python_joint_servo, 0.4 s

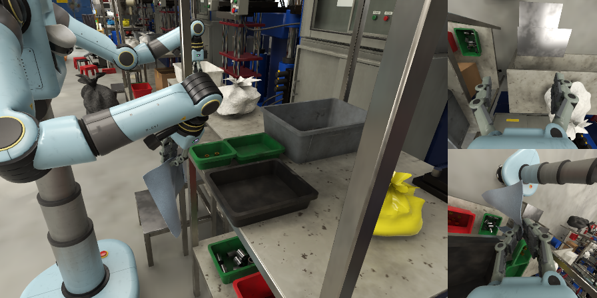R joints 8 55 99 89 -109 -14, 345 -397 140, -21 48 -85, -44 73 52, 3. L joints 53 0 62 0 -115 0, 615 241 166, 0 0 -100, 0 100 0, 104. Torso joints 551. Camera 225 -1023 497, 34 82 -46, 92 -38 1
right.servo_j([0.138, 0.964, 1.728, 1.548, -1.896, -0.238])
right.gripper.move(0.003)
left.servo_j([0.929, -0.001, 1.086, -0.001, -2.005, 0.000])
left.gripper.move(0.104)
torso.move(0.551)

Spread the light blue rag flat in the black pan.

right.servo_j([0.028, 0.997, 1.532, 1.992, -1.739, -0.155])
right.gripper.move(0.000)
left.servo_j([0.930, -0.001, 1.085, -0.001, -2.004, -0.001])
